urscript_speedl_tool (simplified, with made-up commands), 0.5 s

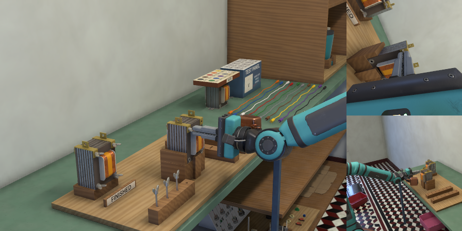R 56 471 1291, -86 0 51, 4 -100 6, 3. Base. Camera 653, -1 31 95, 100 3 0

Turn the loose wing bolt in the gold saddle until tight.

speedl(in_tool([-0.001, 0.001, 0.000, 0.00, 0.00, 0.00]), a=5)
rq_move(210)
set_base([0.000, 0.000, 0.000])
